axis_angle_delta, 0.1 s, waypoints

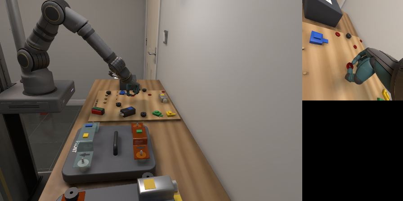R 523 15 42, 0 0 -100, 83 56 0, 8, tips 14 24 91, 15 52 92, 5 37 57. Base. Camera 478 -911 424, 14 90 -40, 99 -14 5

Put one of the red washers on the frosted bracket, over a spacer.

position: -2.0 -4.9 1.1; rotation: -0.82 0.46 -0.35 0.5; gripper: 0.0; thumb: 0.0 0.5 -0.2; index: 0.1 -0.3 -0.1; middle: 0.0 0.0 -0.2
base: 0.1 -0.1 0.0
